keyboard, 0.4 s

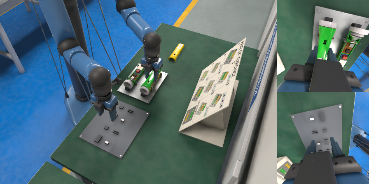R -148 839 607, 0 100 0, -88 0 48, 50. L 48 883 866, 1 100 1, -88 0 48, 35. Base. Camera 940, -2 75 66, 100 2 0

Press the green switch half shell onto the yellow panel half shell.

L> d1 f1 x12
